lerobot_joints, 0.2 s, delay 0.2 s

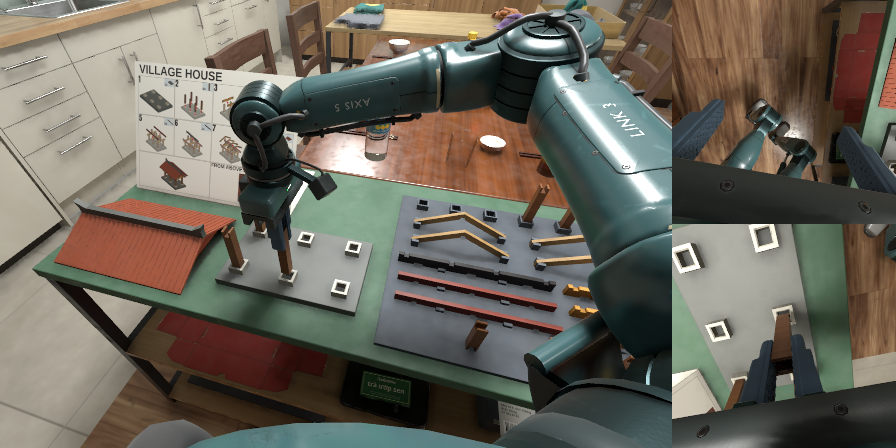R joints 102 31 -107 96 -81 79 15, 472 -116 126, 0 0 -100, -75 66 0, 15. L joints 129 63 -111 107 -70 98 -103, 410 312 278, 1 1 -100, 58 -82 0, 110. Torso joints 315. Base. Head -26 43. Camera 104 -36 498, 66 -32 -68, -44 -90 0
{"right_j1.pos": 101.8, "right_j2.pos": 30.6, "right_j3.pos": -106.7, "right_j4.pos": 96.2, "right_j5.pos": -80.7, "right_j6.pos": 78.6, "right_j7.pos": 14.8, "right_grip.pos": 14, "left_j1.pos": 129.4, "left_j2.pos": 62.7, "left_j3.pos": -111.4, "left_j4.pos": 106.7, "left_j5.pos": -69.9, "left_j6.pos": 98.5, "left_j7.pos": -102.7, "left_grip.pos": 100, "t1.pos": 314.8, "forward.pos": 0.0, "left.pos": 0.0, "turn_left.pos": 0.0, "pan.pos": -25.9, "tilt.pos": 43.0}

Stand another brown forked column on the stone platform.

{"right_j1.pos": 101.1, "right_j2.pos": 30.6, "right_j3.pos": -107.0, "right_j4.pos": 96.5, "right_j5.pos": -81.4, "right_j6.pos": 77.8, "right_j7.pos": 15.1, "right_grip.pos": 0, "left_j1.pos": 129.3, "left_j2.pos": 62.7, "left_j3.pos": -111.4, "left_j4.pos": 106.7, "left_j5.pos": -69.9, "left_j6.pos": 98.5, "left_j7.pos": -102.7, "left_grip.pos": 100, "t1.pos": 314.8, "forward.pos": 0.0, "left.pos": 0.1, "turn_left.pos": 0.0, "pan.pos": -25.8, "tilt.pos": 43.0}
